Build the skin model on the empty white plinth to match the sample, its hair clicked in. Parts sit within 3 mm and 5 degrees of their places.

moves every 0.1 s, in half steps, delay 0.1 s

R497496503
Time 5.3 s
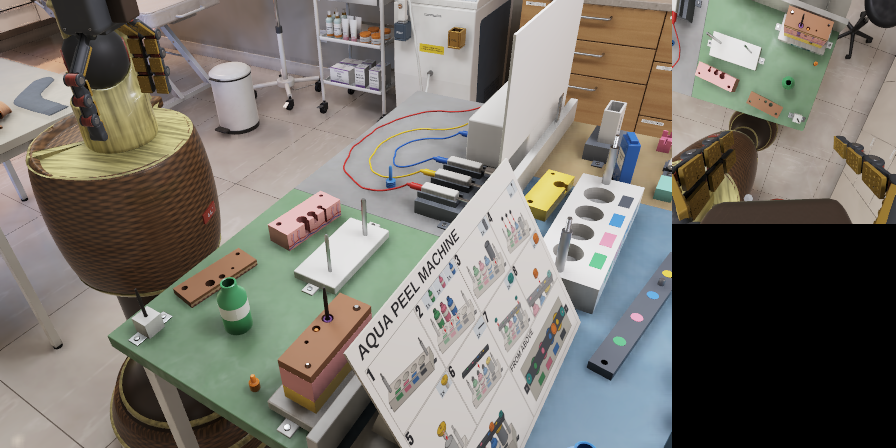C537 R427578426500600500475500403132e381485517

B503496500
B510485500
R501498499 B519472500
B526462500
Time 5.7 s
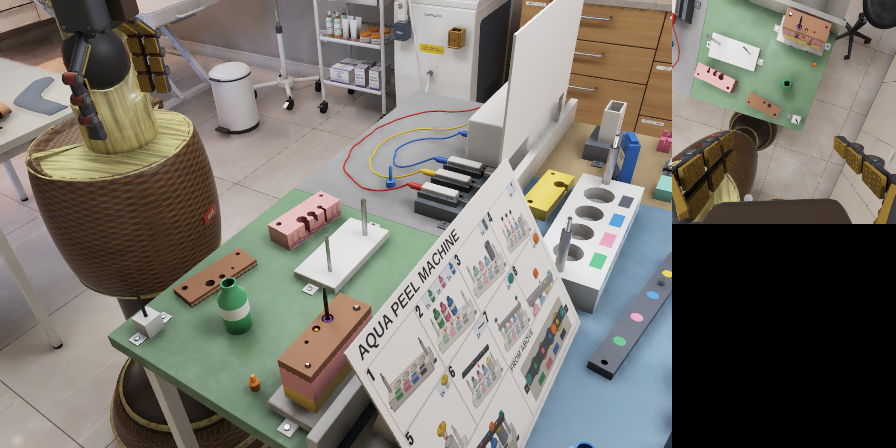C537 R428577423500600499475499403132e383485514

B529457500
B528458500
B523465500
B515477500
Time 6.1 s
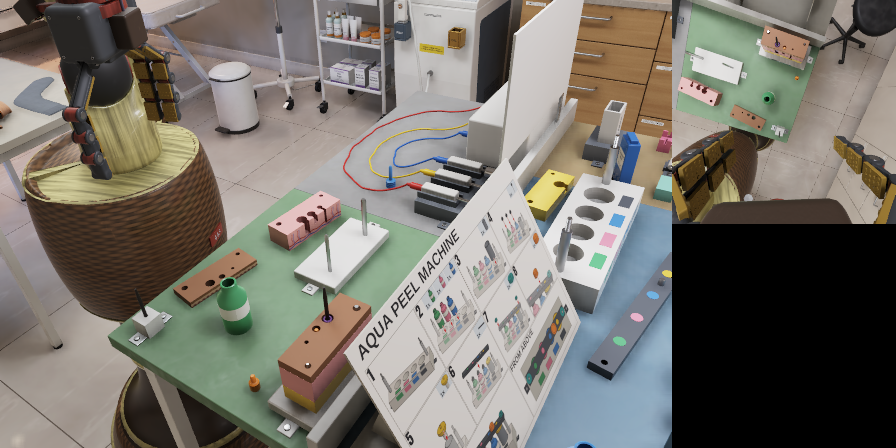C537 R436579401500600500475500403132e389485495

hold
hold
hold
hold
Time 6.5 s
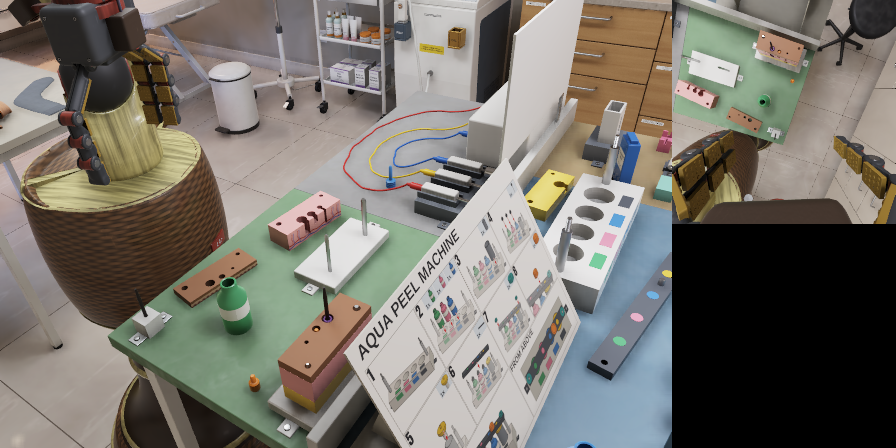C537 R437578399500600499475499403132e390485490

hold
hold
hold
hold
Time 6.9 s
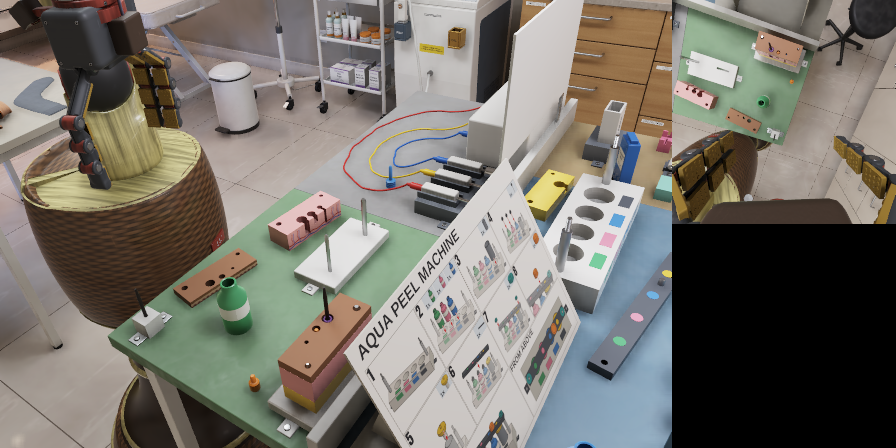C537 R437579397500600500475500403132e392485488

hold
hold
R514502509500502500488
R532508516500508503476
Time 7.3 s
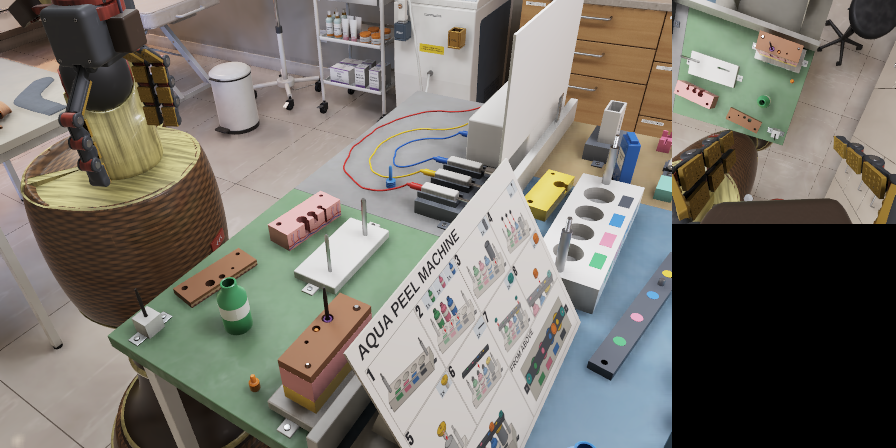C537 R437578398500600500475500403132e391485489

R556518527501516504500
R574524534503524506465
R587532542504532507500
R592536545505536509460
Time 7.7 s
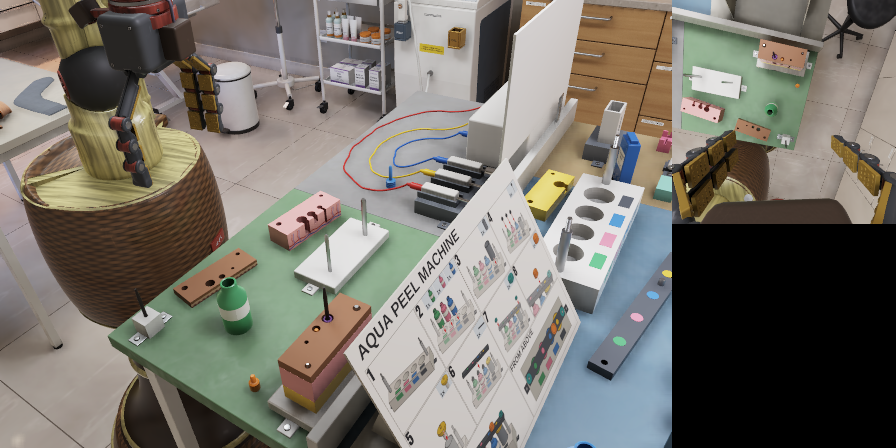C537 R450583404496600501462500408124e395486487

R594538546504538507465
R595538545504538504461
R595538548504540504500
R597538546504540502468
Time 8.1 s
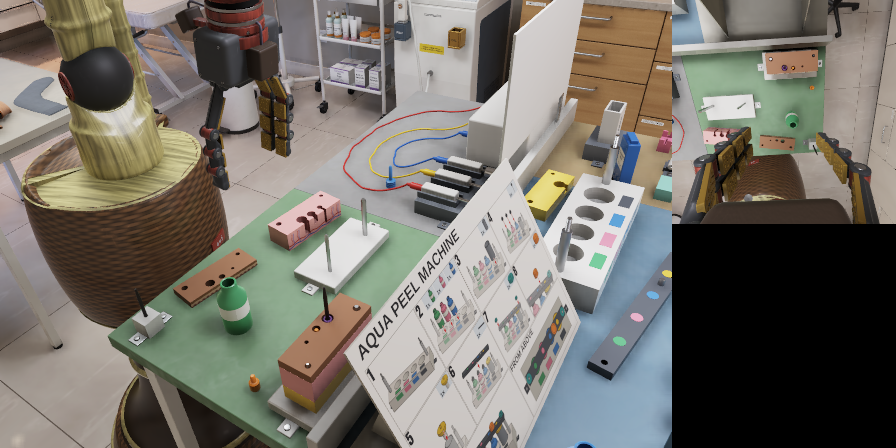C537 R470591412491599506438499421088e406489481

R598540545503540500500
R598540545503540500500
R597540546503540500500
R598540545501538499500
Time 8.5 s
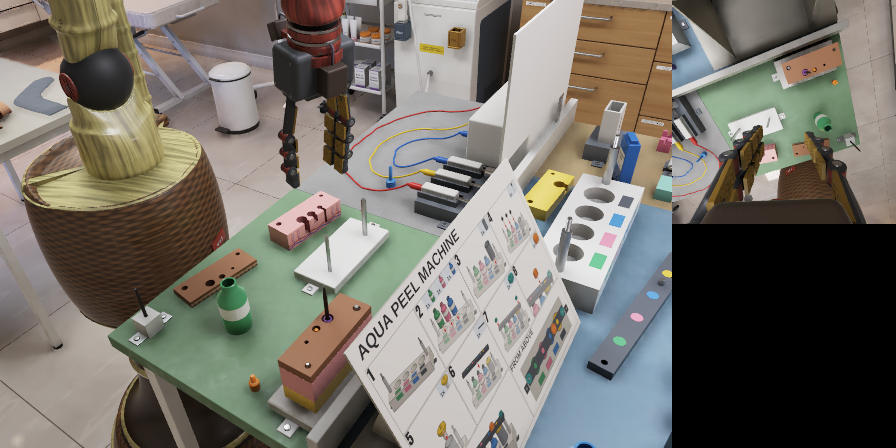C537 R491600421491599510418498442061e418494476

R598540545503538497500
R599540543503538497500
R599542543501538499500
R598542542500538497500
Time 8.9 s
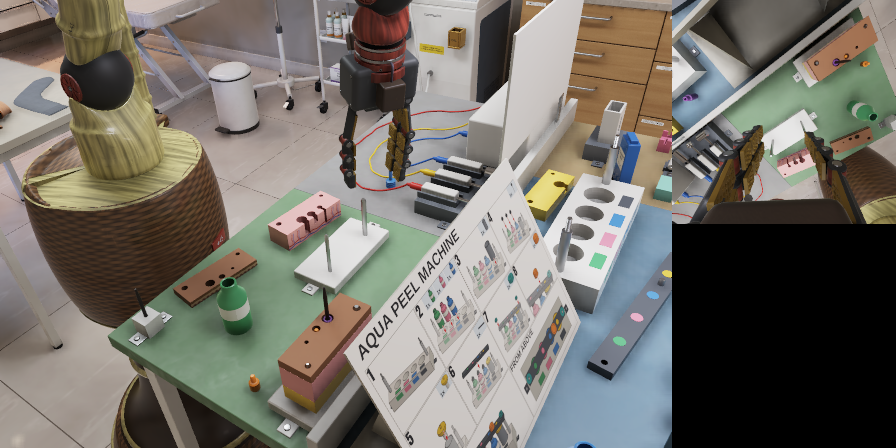C537 R512609430494599513406499466061e431500473

R597540543500538497500
R595538542502538496500
R591538540503534497500
R588536537503532497500
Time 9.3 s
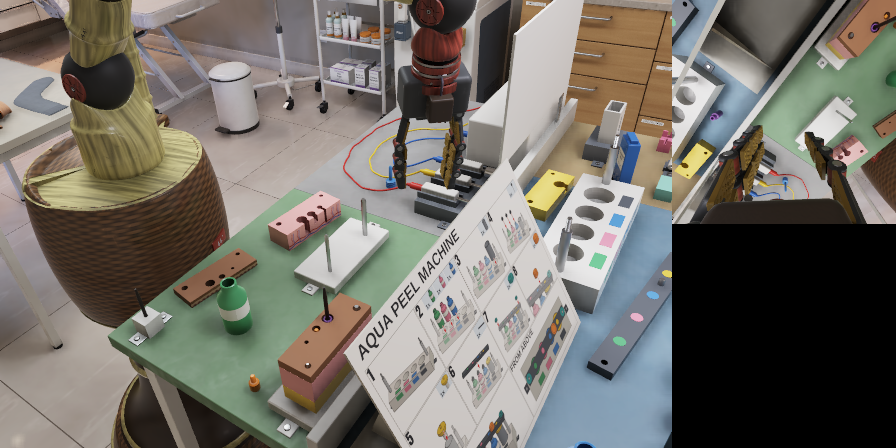C537 R529617438497599514401498489061e445508473

R585534535503530497500
R583534534504528496500
R577532534507526496500
R573530533507524496500
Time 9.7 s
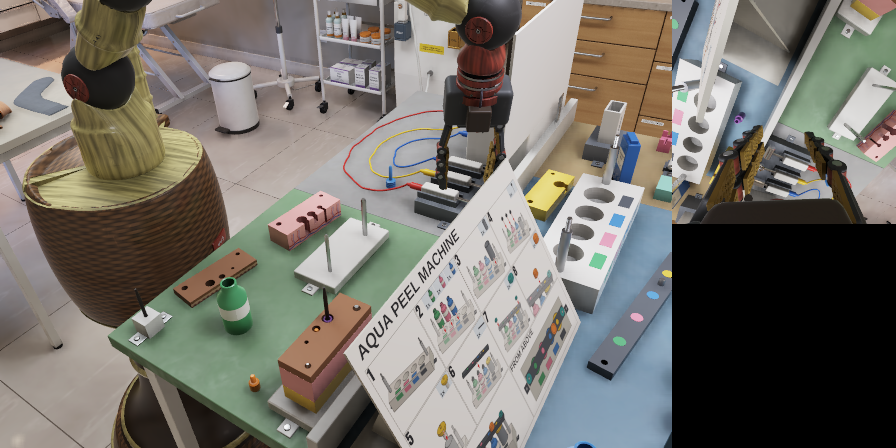C537 R550626447501598518401499513061e457518473

R570528530510522496500
R569526528513518493500
R566526528517514492500
R564524527520510492500
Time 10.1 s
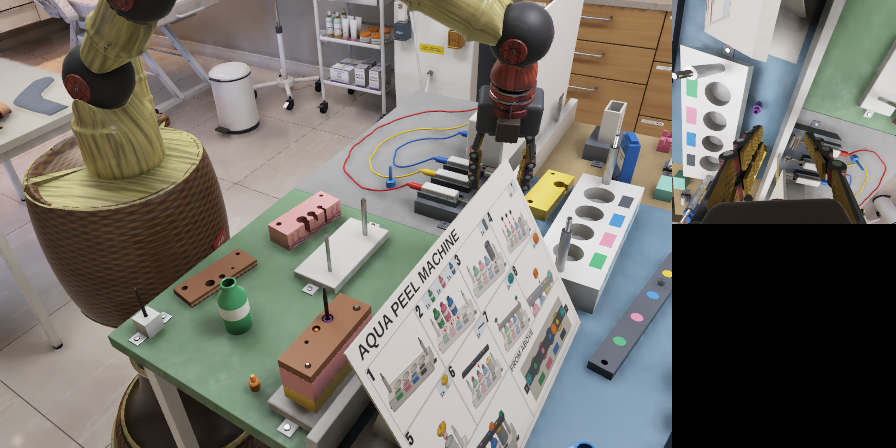C537 R563632453505597523403499525061e467529473

R562524527521508491500
R560522525523506489500
R556520527523508489500
R553518530519512491500
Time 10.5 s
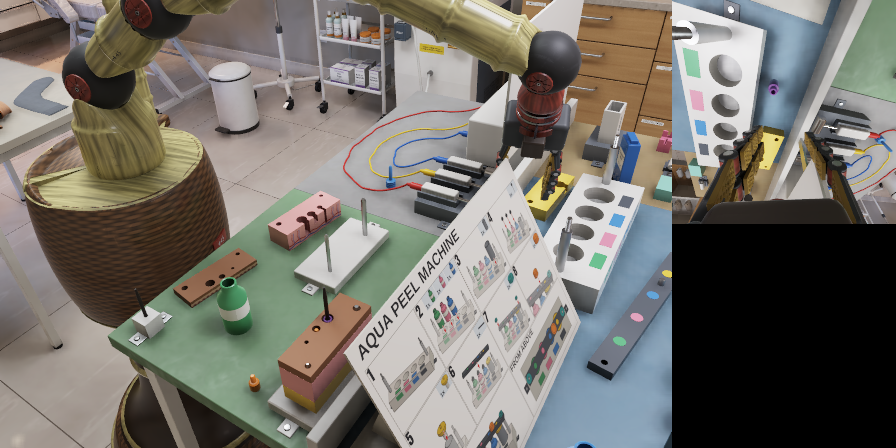C537 R576638459511592537405499531061e475541470

R549518534514518492500
R543518539510524493500
R536516543506528494500
R530514543502530496500
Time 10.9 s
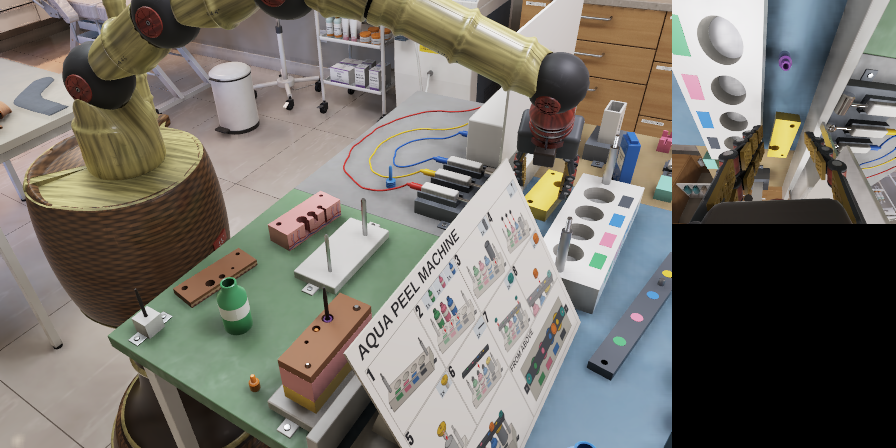C537 R588643468521587544410499544061e479549470

R523510536500524497500
R515506527500516497500
R507504516
hold
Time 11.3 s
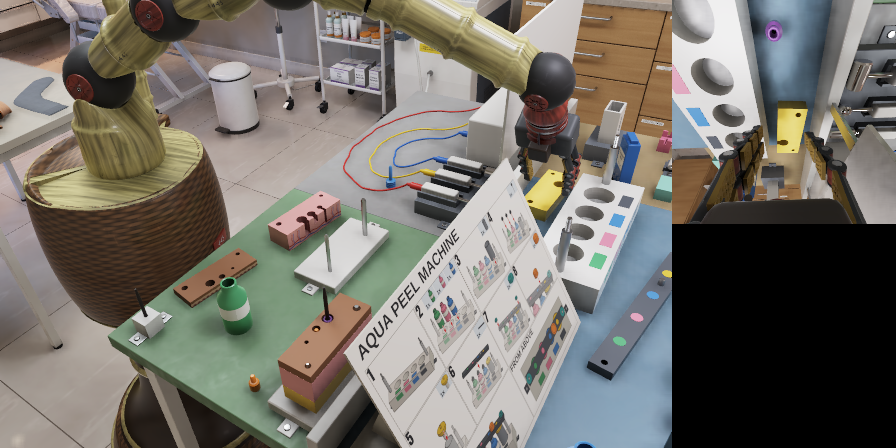C537 R593646475528587541418500557061e479547475

hold
R497494497500502500500
hold
hold
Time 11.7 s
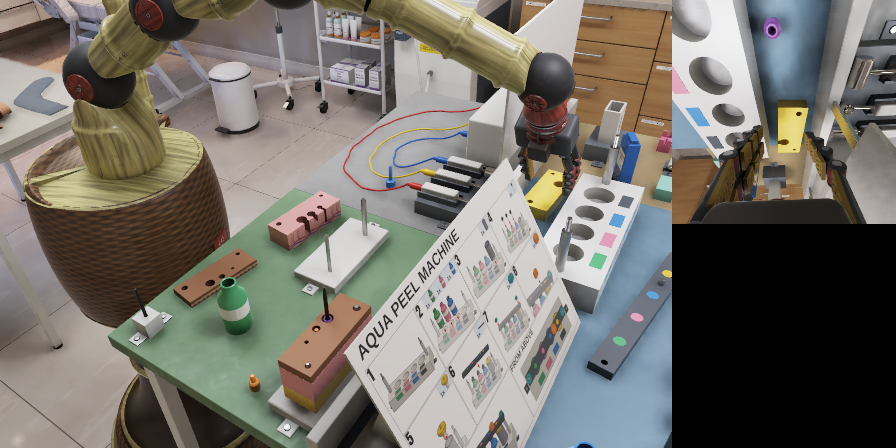C537 R593646475528587541418500558061e479547476

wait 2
R494494497
R493492498
R493492498
hold
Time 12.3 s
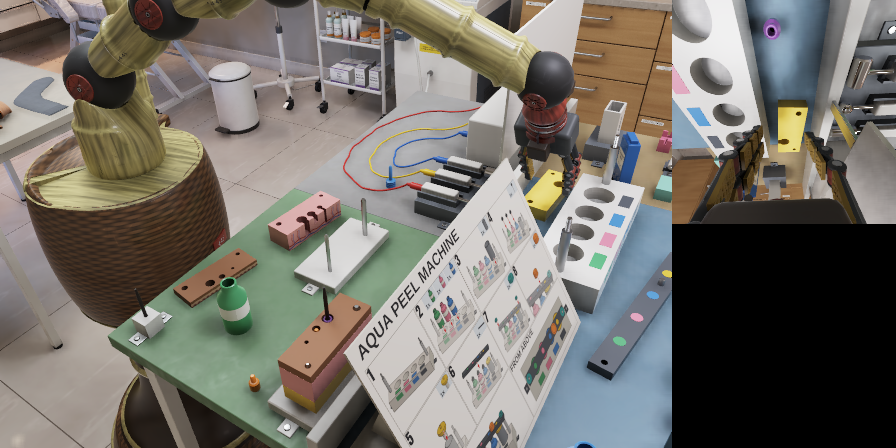C537 R593646475529587541418500558061e479546476

hold
R500502508
R501510521501500501500
R502520531503498503500
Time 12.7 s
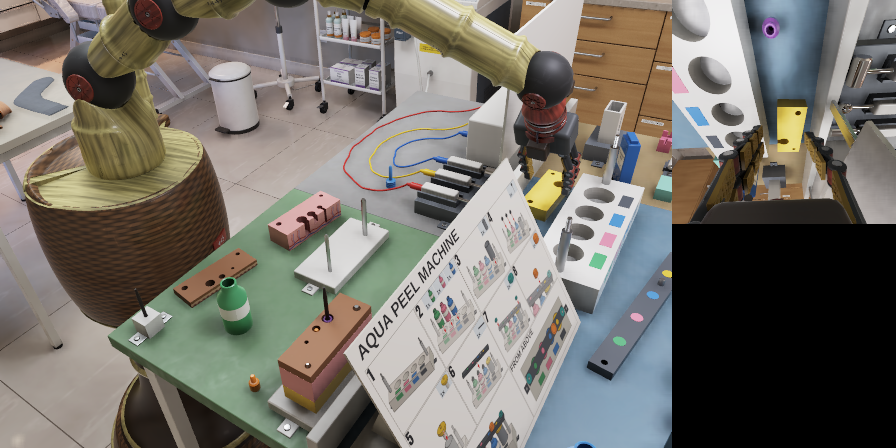C537 R593646476528587541418500558061e479546476

R503526533504498504500
R502530526
R498532513
R496526504
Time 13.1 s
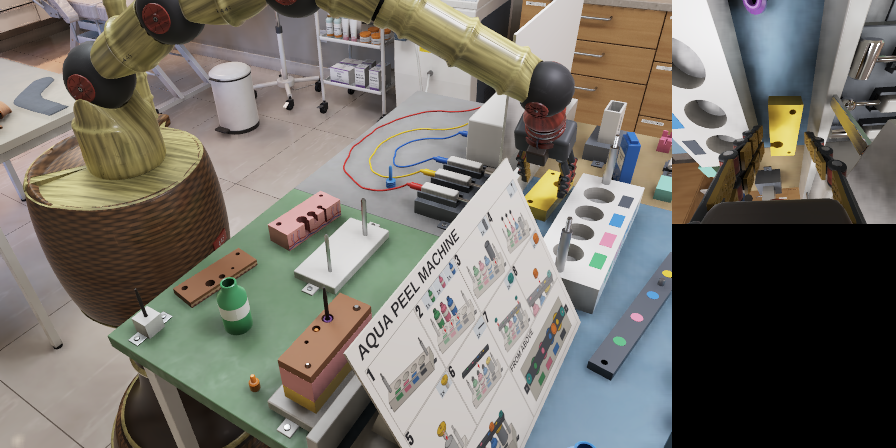C537 R594652482526587543418496557061e482551478

R494518500
R496508498
hold
hold
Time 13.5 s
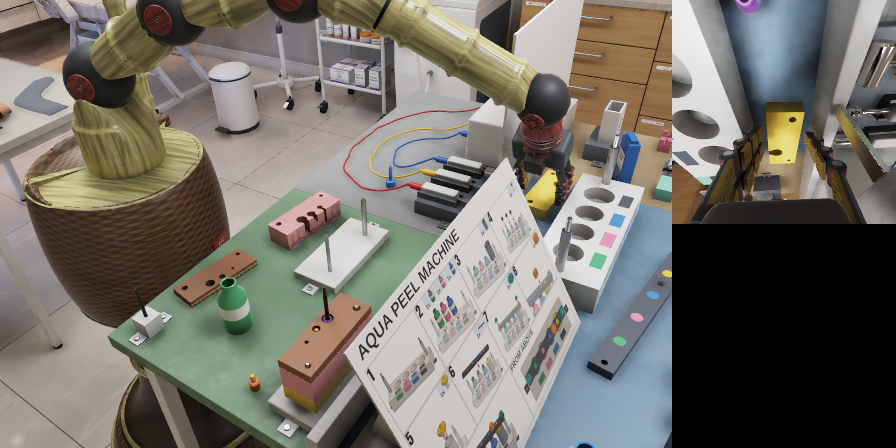C537 R594657482526587543418497557061e482553478

hold
R497498500
R497500500500502500500
R497504503
R496506501
R496508501
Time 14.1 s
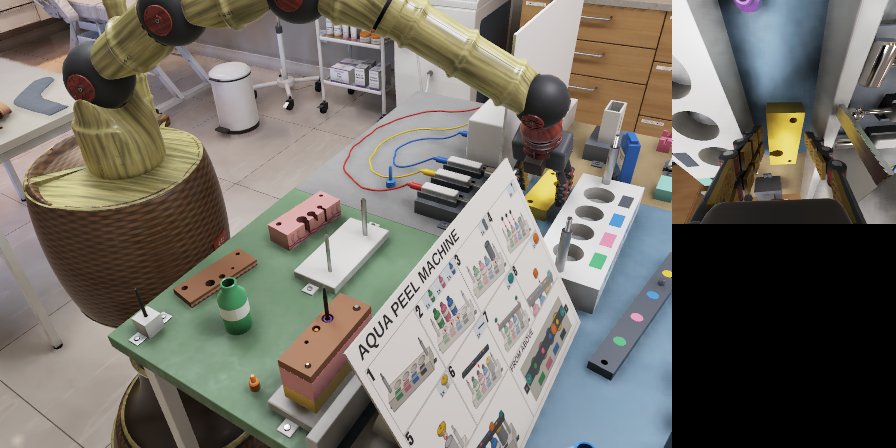C537 R594657483526587542418497557061e483553478

R496506498
R497506500
R497506500
R497508500
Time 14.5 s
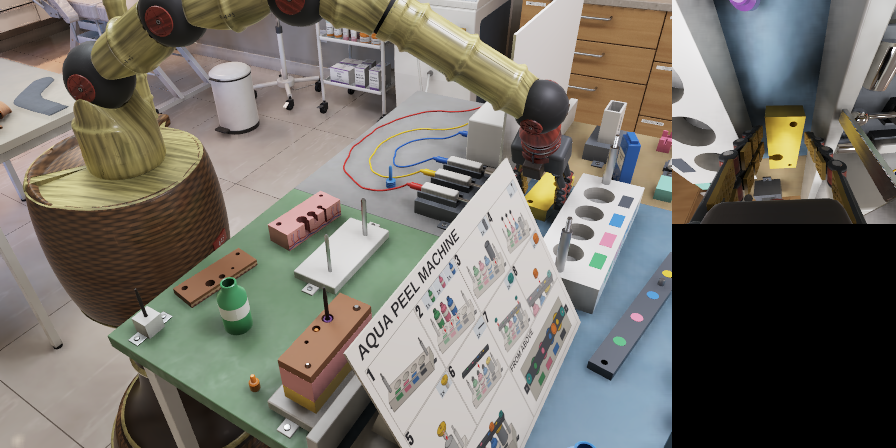C537 R594660483526587542418497557061e483555478

R496506498500500497500
R497506497
R497504497499500496500
R499504499497500497500
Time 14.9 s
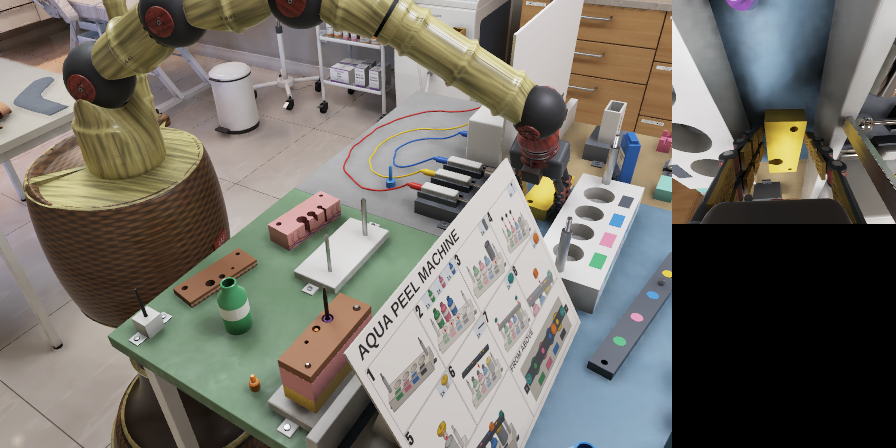C537 R594662483527586543418497557061e483555478

R497502500497500497500
hold
hold
R496494498500500500484
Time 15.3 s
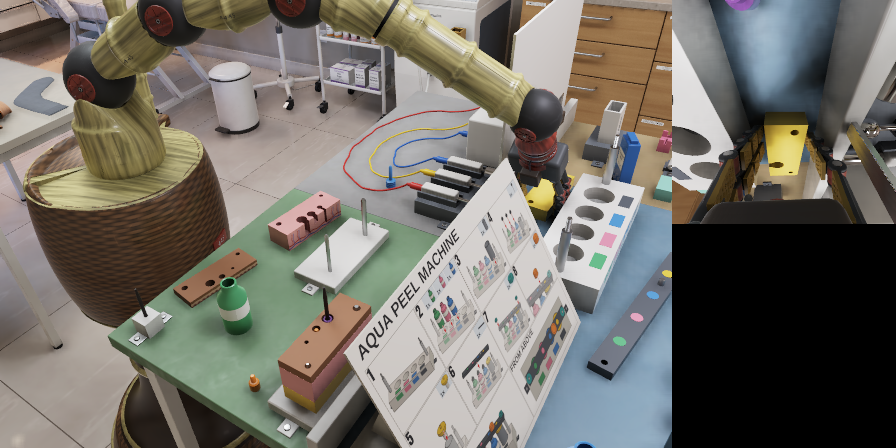C537 R594663483529587541418500557061e483555478

R496496498
hold
hold
hold
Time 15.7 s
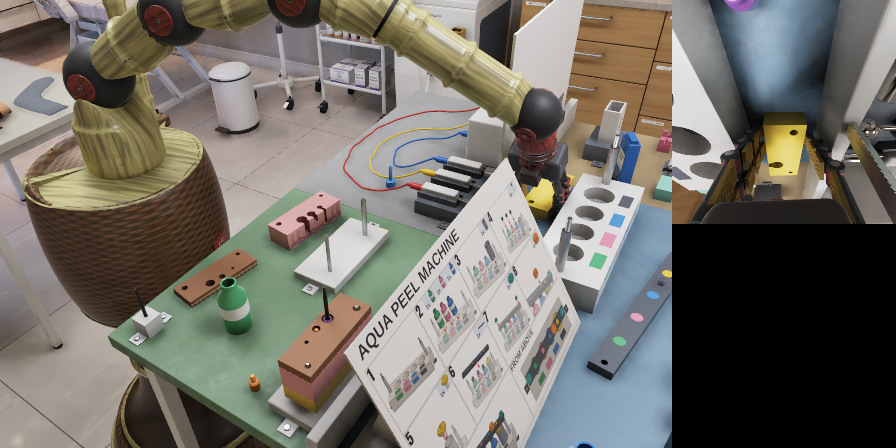C537 R594663483528587541418499557057e483555478

hold
hold
hold
hold
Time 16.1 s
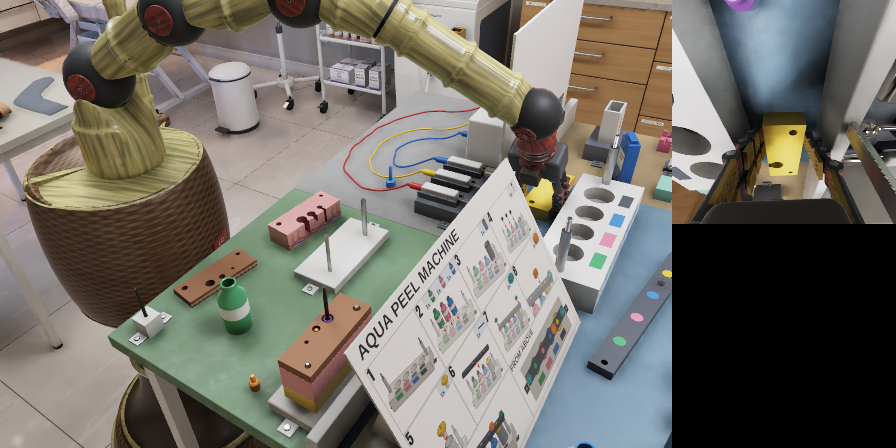C537 R594663483528587541418499557056e483555478

hold
R499486499
R499474499
R499462499
R496458498
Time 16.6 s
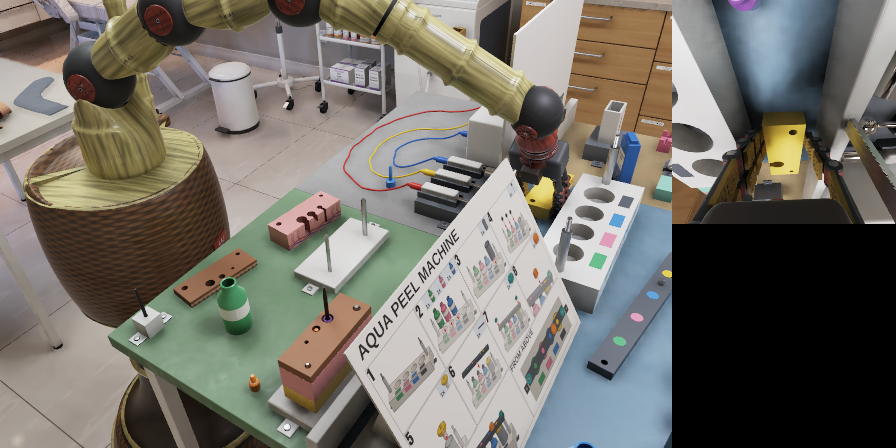C537 R594661482528587541418500557055e483554478

R494458494
R495460491501500499500
R495468491
R494476494
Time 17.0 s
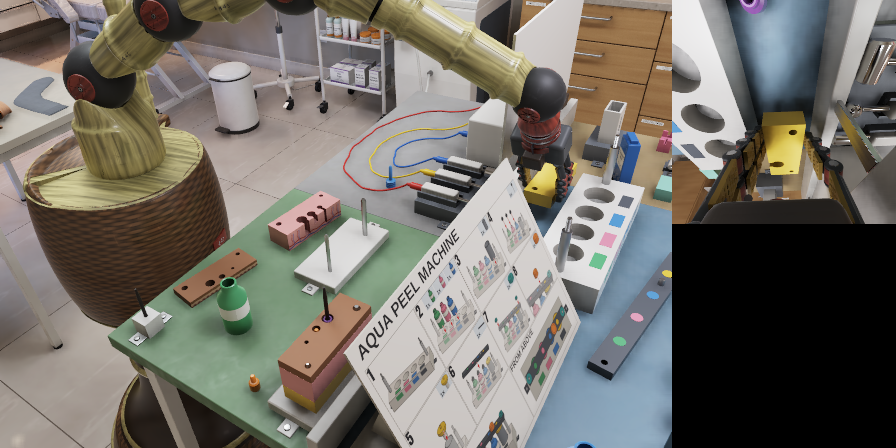C537 R594654482529587541418500558055e481550478

R496484496
hold
R496496498
hold
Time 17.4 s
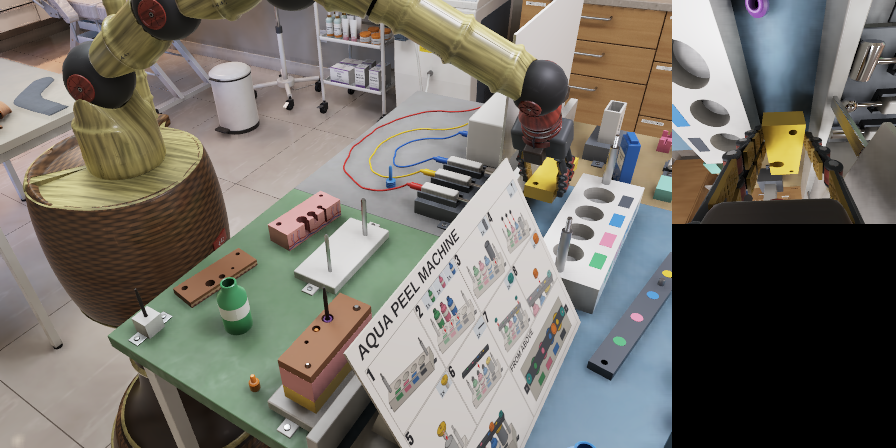C537 R594651481529586541418500557055e480548478

R494494497
R492486486499496501500
R488476470494492503500
R487468452489482505500
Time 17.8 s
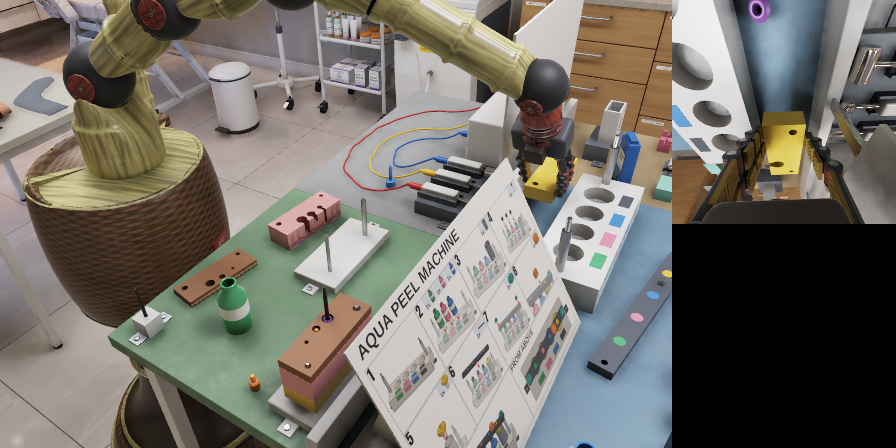C537 R593650479527587541417500556055e480548478

R489462442486474508500
R487462437484470510500
R486466436481468509500
R480466436479468509500
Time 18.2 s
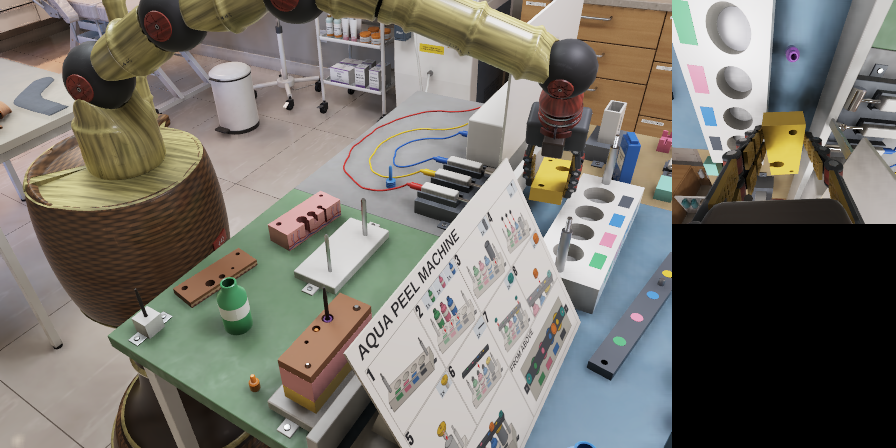C537 R591643467516592535408500540055e482552474

R476466437477468508500
R470468437477468505500
R468470437479468504500
R462470440479466504500
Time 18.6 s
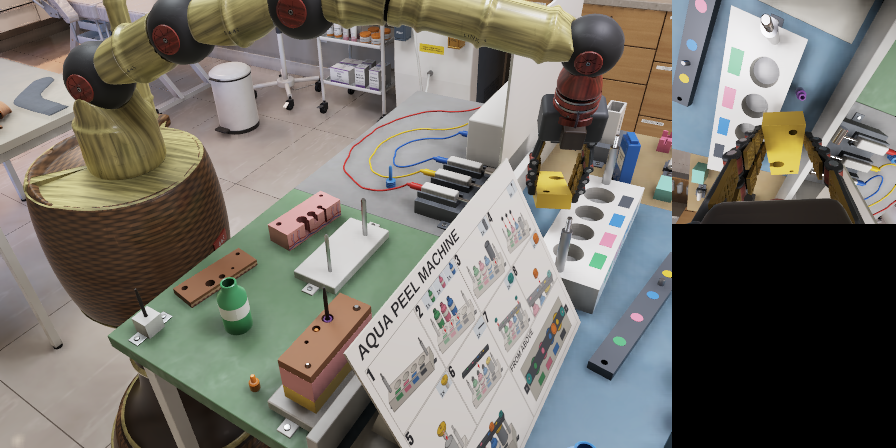C537 R588638456505597524402500521055e484557472

R457470447479464501500
R453470456480464500500
R453472465486462500500
R454474478489462500500
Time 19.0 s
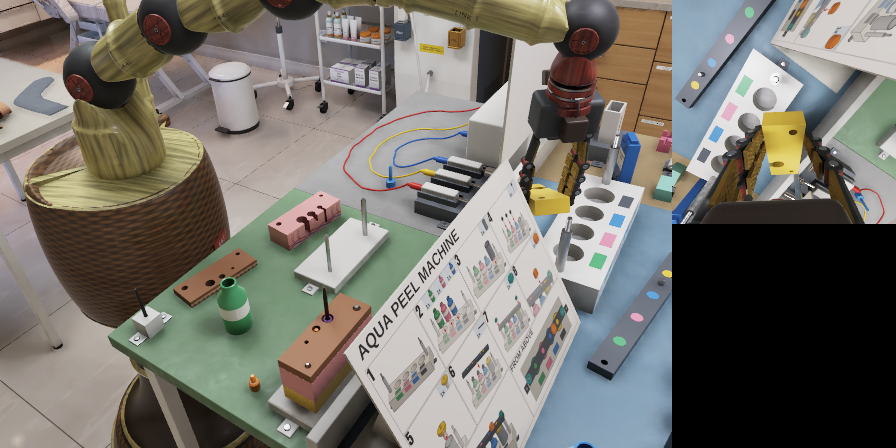C537 R579632443500600509400501493055e481550471

R456478486494460500500
R456480498497460500500
R456482503500460500500
R456484509501460501500
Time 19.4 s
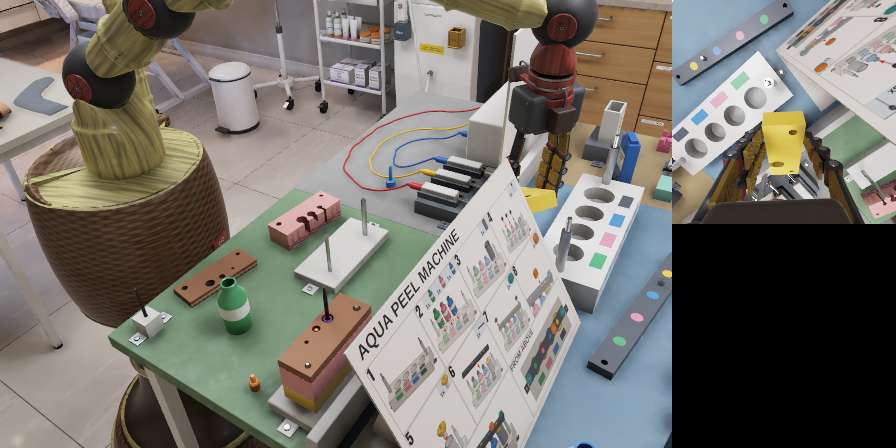C537 R571629441499600505406501465055e475539472

R456486512503460503500
R456492515504460504500
R456496517507462504500
R453500517508462506500
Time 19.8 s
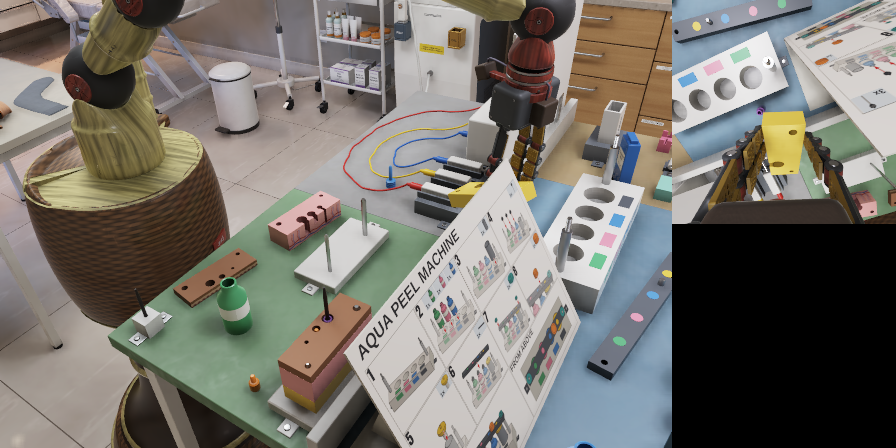C537 R562627443496600506420500440055e470531474

R452502516507462507500
R452504516508462509500
R452506516507462510500
R450508514507462510500
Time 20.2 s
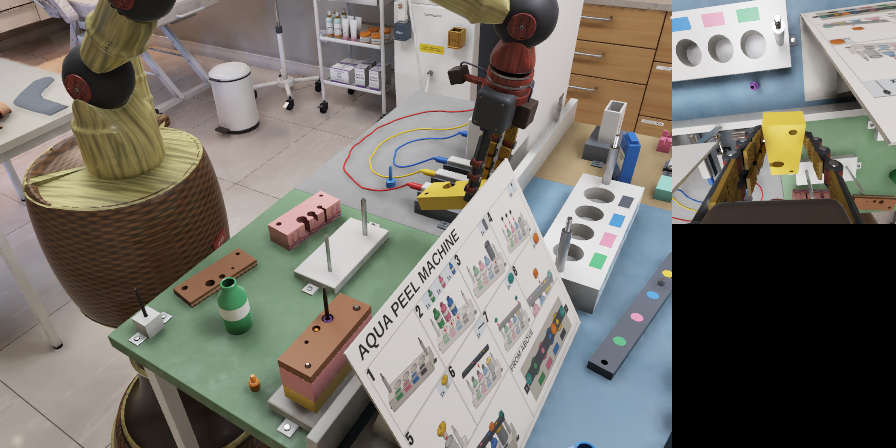C537 R553629447489599509440500420055e466527475

R450506514507462510500
R449504513505462511500
R449504513505462511500
R450500509504462510500
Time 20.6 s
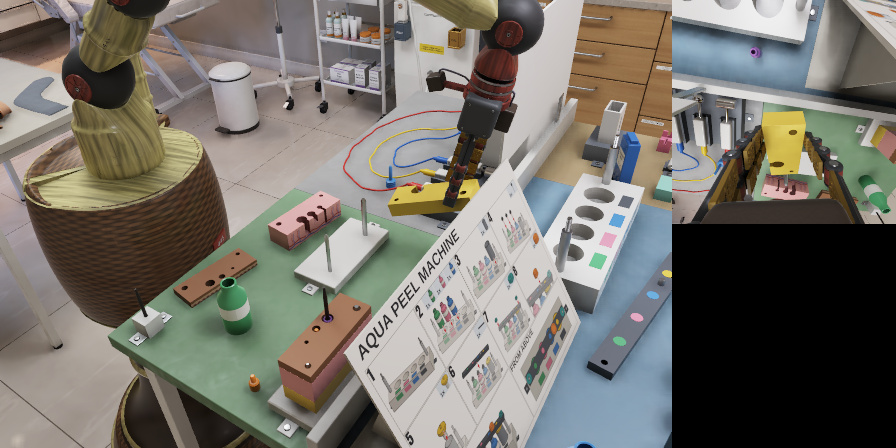C537 R543631449479597508464500407055e465525476

R450498506501462510500
R449496504501460510500
R449494504501460510500
R450492503500462508500
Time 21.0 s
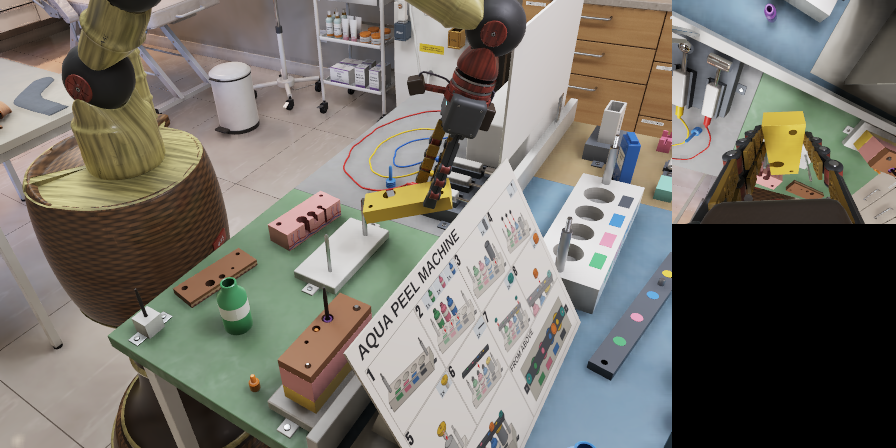C537 R533631451471596502492500400055e462521479

R453490503500462508500
R452490505500460508500
R452490505500460508500
R453492506498462507500
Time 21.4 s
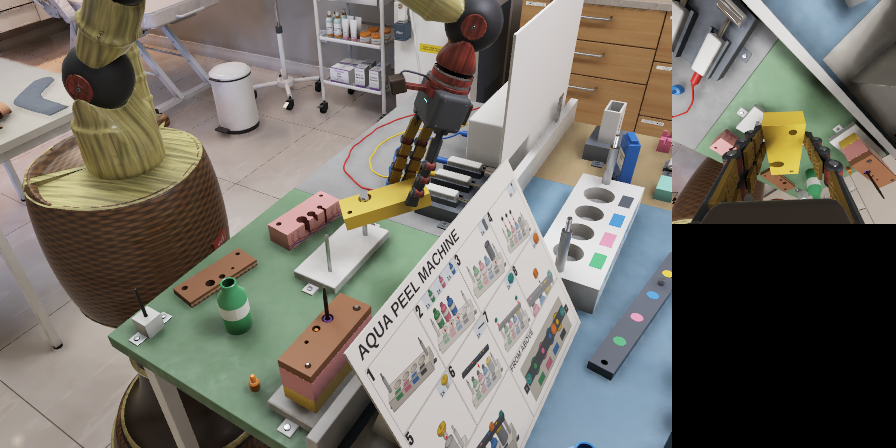C537 R523630451466594493520500402055e458517482

R456494509498462507500
R456498512497462508500
R456498512496460507500
R459500515496460507500
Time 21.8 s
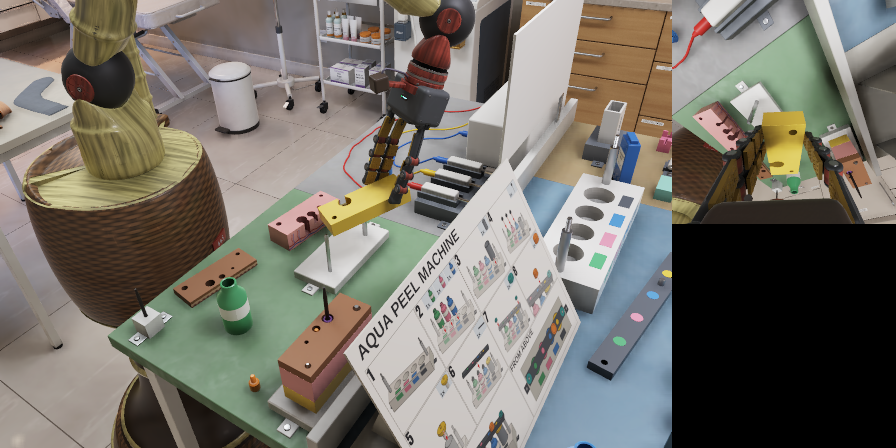C537 R516630453465592483543500410055e452511487

R457502516496462507500
R459506517494462508500
R461508517493462507500
R463508519494464506500
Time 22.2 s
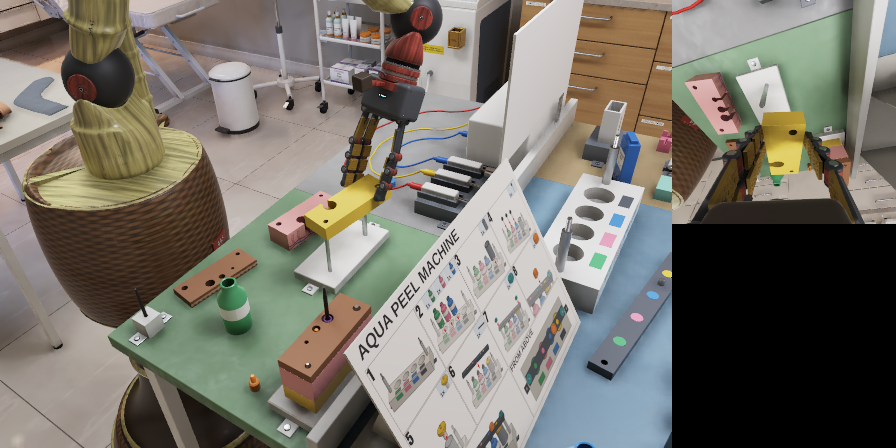C537 R506632457468589468570500428055e446507493

R466506519494470506500
R471504513496478504500
R481504509497486503500
R490502504500492503500
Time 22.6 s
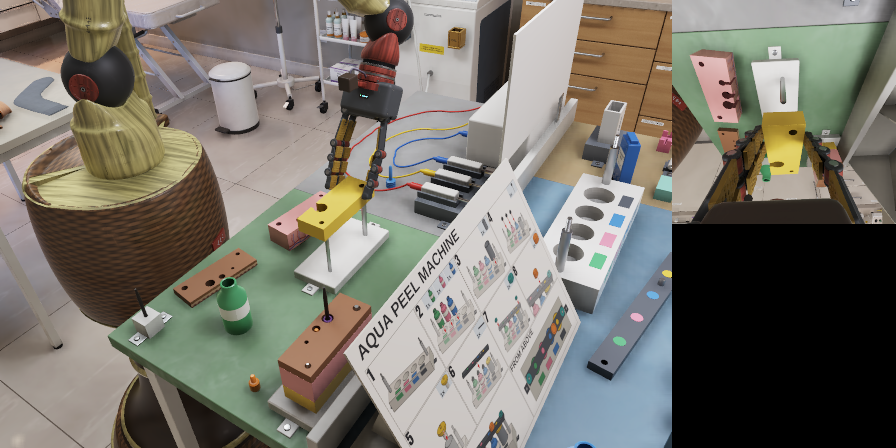C537 R500634460473587459583499444055e442504498

hold
R496496498
hold
hold
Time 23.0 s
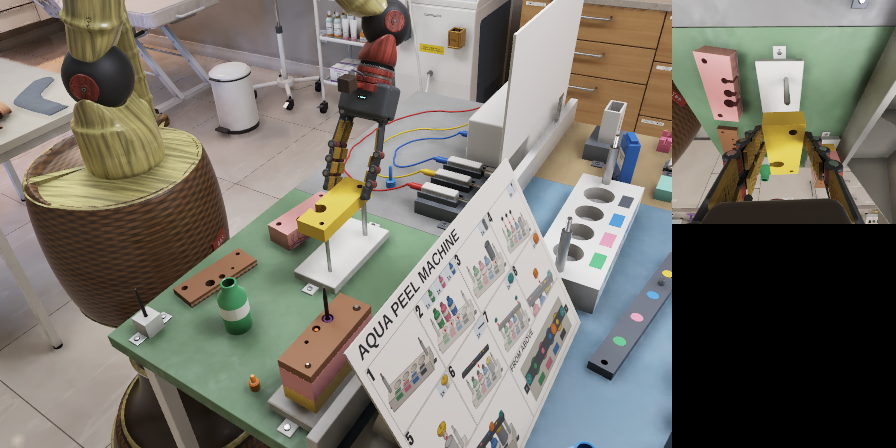C537 R500634461473587458584500446055e441504498

R498498504499502499500
R501500507
R503500509
R501500507
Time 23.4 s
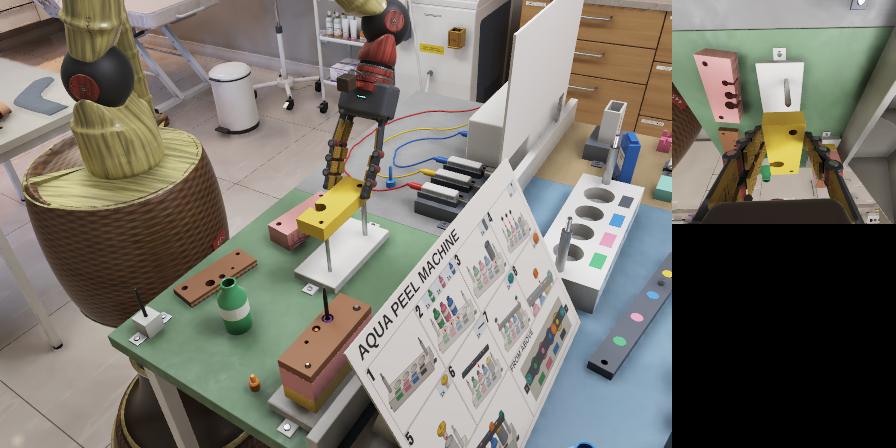C537 R500634462473587458583500445055e441504499

R500500508499500499500
R500500508
R500500508
R500502508
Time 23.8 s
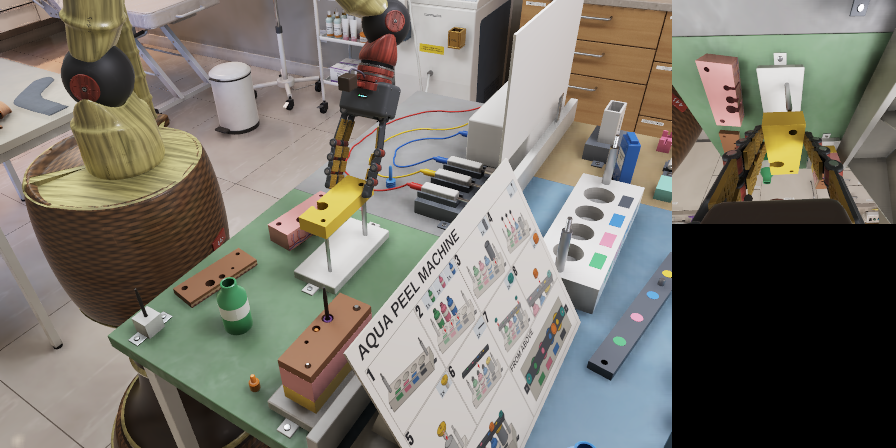C537 R501635464473586457583499445055e442504500

R500504506
R500506503
R499506501
R497508500
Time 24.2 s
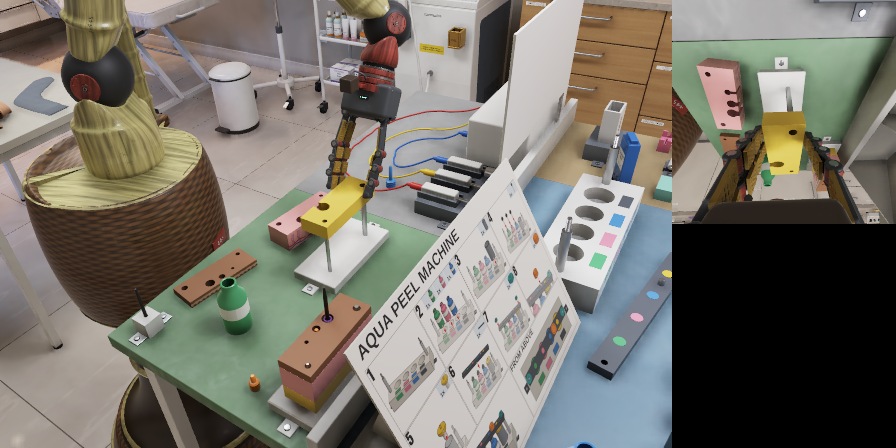C537 R501637465473586458583499445055e443505500

R497508500499500499500
R497508497
R497506497
R497506497
